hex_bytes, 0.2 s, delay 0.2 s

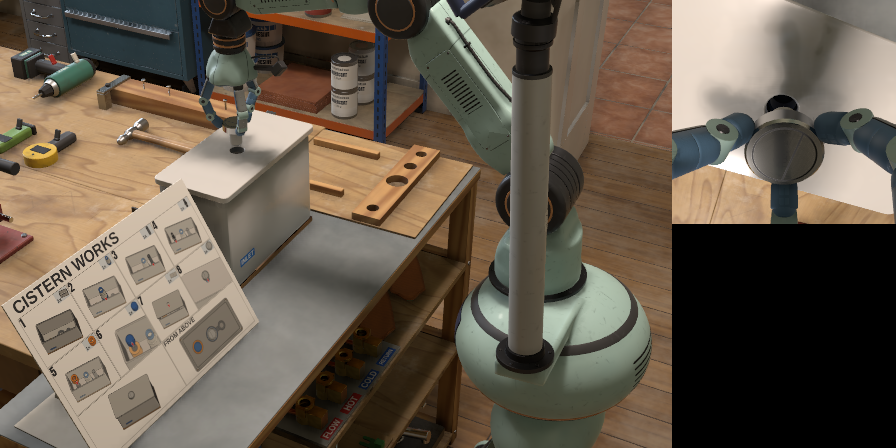R -195 873 1685, 0 100 1, -63 1 -78, 42, tips 0 -28 146, 25 14 146, -26 15 146. Base. Camera 1162, 0 55 84, 100 1 0

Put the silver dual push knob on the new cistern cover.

7EC7FE87D7FE829801CDD800800800800800800800800800800800800
